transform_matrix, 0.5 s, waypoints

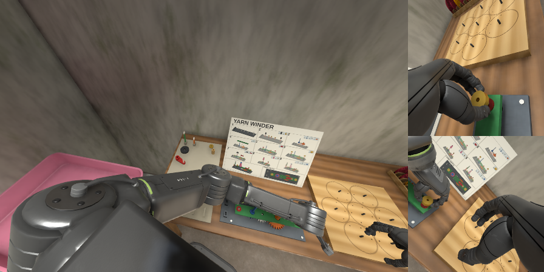R 402 -371 211, 0 0 -100, 91 42 0, 48, tips 13 9 105, 20 70 105, 6 70 105, -9 34 55, -18 33 50. L 433 -244 79, 0 0 -100, -81 59 0, 22, tips 13 -21 104, 20 -54 105, 5 -56 105, -8 -34 48, -18 -34 43. Base. Camera 123 36 700, 61 34 -72, 49 -87 0
right matrix: -0.418 0.908 0.001 0.402 0.908 0.418 0.003 -0.371 0.002 0.002 -1.000 0.211; gripper: 0.048; thumb: 0.013 0.009 0.105; index: 0.020 0.070 0.105; middle: 0.006 0.070 0.105; ring: -0.009 0.034 0.055; little: -0.018 0.033 0.050
left matrix: -0.591 -0.807 0.002 0.433 -0.807 0.591 0.004 -0.244 -0.004 0.000 -1.000 0.079; gripper: 0.022; thumb: 0.013 -0.021 0.104; index: 0.020 -0.054 0.105; middle: 0.005 -0.056 0.105; ring: -0.008 -0.034 0.048; little: -0.018 -0.034 0.043
base: 0.000 0.000 0.000

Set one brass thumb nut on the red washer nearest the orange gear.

right index: 0.020 0.069 0.105; middle: 0.006 0.069 0.105
left matrix: -0.592 -0.806 0.005 0.433 -0.806 0.592 0.003 -0.244 -0.005 -0.002 -1.000 0.073; gripper: 0.007; thumb: 0.014 -0.035 0.100; index: 0.019 -0.046 0.103; middle: 0.005 -0.049 0.103; ring: -0.008 -0.034 0.047
